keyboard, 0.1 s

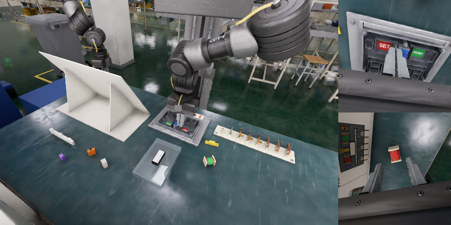R -329 422 808, 0 100 0, 3 0 100, 46. L 62 457 504, 0 100 0, -88 0 47, 2. Base. Camera 502, 2 62 78, 100 -3 0

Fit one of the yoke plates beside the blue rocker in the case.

L> z11
